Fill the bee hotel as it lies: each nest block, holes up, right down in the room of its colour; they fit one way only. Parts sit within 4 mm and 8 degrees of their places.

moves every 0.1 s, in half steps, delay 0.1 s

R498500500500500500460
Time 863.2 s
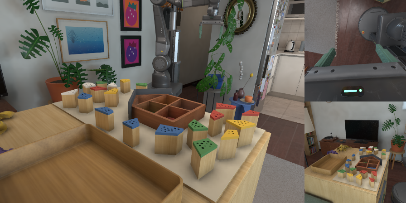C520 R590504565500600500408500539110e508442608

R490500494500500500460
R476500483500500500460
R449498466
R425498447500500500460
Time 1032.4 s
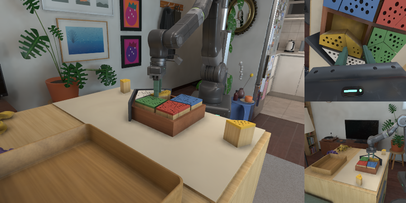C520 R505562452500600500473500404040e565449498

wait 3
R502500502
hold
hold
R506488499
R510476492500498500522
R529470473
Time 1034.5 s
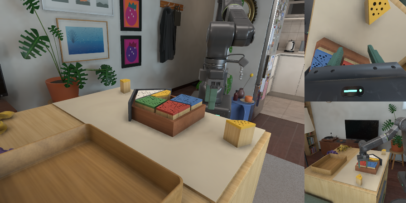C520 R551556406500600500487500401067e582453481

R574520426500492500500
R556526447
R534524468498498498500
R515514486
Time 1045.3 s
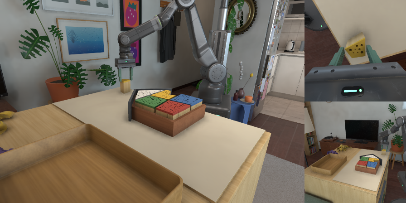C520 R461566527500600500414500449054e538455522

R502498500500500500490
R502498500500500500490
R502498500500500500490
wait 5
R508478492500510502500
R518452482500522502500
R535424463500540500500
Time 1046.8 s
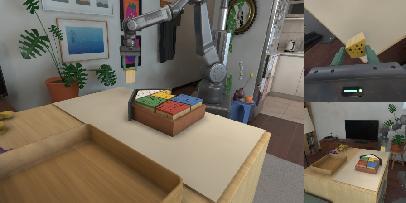C520 R472544515499600500400499495054e559447520

R556476440500572498500
R556494438500572498500
R556498438500572500500
R556498440498572500500
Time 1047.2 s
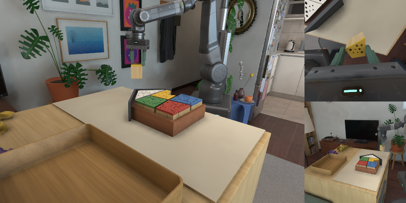C520 R482539504500600501409500541054e566445519

R556498440498572500500
R556498440500572500500
R556498440500572498500
R554500441498572498500
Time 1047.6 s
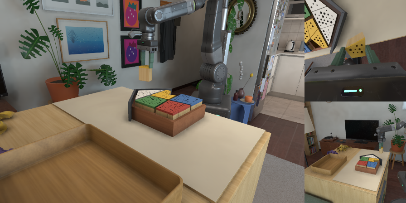C520 R494539491499600501444499583054e574443519

R554500441498572500500
R556498440500572500500
R556498440500570500500
R554498441498570500500
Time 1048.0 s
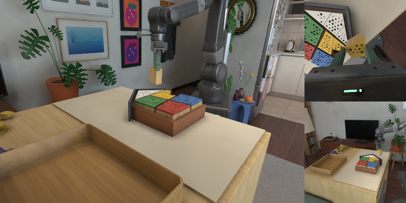C520 R506539478500600501494499600054e579442520

R554500441498572498500
R552506441498570498500
R547514446500564500500
R536518461500548500500
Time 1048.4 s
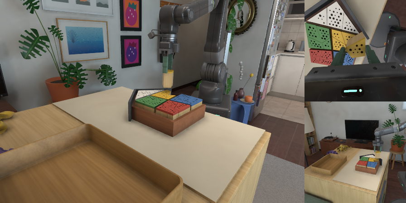C520 R518539465500600500546500589054e582442519

R523516474498532498500
R512510489498516498500
hold
hold
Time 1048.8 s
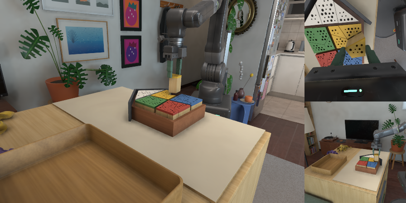C520 R523543459500600500567500574054e582443517

hold
R500502498500500502500
R502508498
R502516500
R500522500
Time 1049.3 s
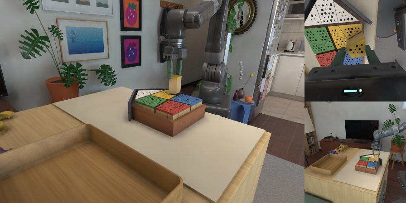C520 R523544458500600500567500574054e582443516

R498526498
R496528499
R496526501
R500524500
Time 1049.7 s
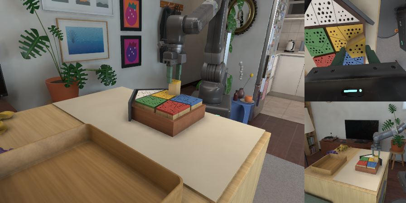C520 R523549458500600500567500574054e580443513

R500530500
R502536502
R502536502
R502530502
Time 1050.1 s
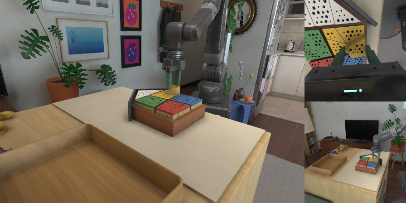C520 R523556458500600500567500574054e577444510

R502522502
R500514502
R500506502
hold
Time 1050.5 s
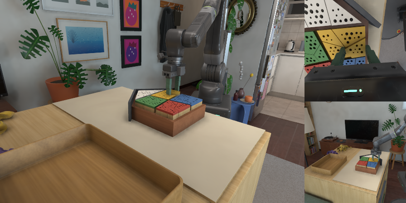C520 R523562458500600500567500574054e576445507

hold
R502500500500502500510
R502500500500502500505
R500500500500500500500
R500498502
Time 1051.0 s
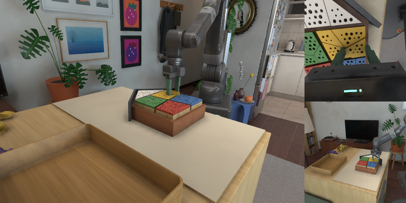C520 R523562458500600500568500573054e575445507

hold
hold
hold
hold
R505478505
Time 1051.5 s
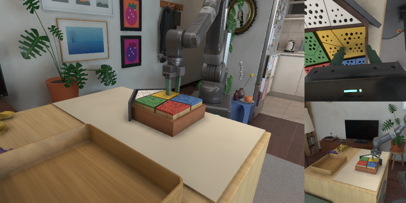C520 R523562458500600500568500574059e575445507

R513454511500500500540
R521426522500500500540
R529408528500500500540
R532404532500500500540
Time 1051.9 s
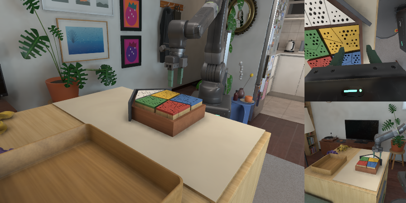C520 R527548462500600500568500574059e584442519

R530414532500500500540
R522444526500500500535
R516472515
hold
